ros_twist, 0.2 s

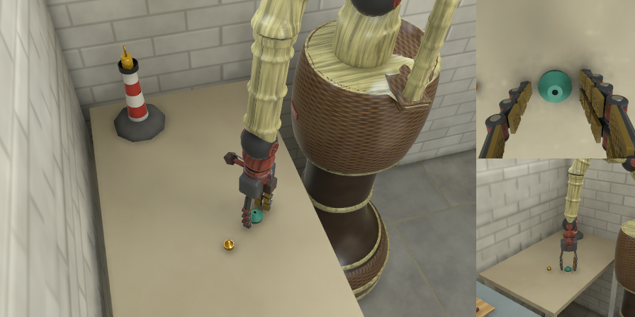R 381 283 22, 0 0 -100, -71 -71 0, 62. Camera 575 983 1086, -13 -64 -76, -98 20 1

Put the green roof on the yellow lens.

twist: {linear: {x: 0.002, y: -0.002, z: 0.000}, angular: {x: -0.01, y: 0.01, z: 0.00}}
gripper: {position: 0.022}
